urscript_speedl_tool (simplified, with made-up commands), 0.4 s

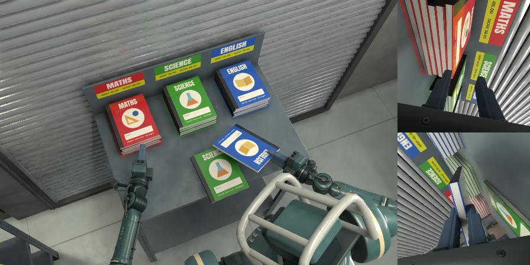R 287 1327 573, -78 18 60, -6 93 -36, 12. L -176 1315 578, 4 19 98, 5 -98 19, 36. Base. Camera 2302, 2 90 45, 100 -2 0

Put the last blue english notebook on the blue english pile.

right: speedl(in_tool([-0.135, -0.040, 0.110, -0.30, -1.57, -0.47]), a=5)
right: rq_move(255)
left: speedl(in_tool([-0.151, 0.025, -0.138, -0.61, -1.27, 0.14]), a=5)
left: rq_move(172)
set_base([0.000, 0.000, 0.000])
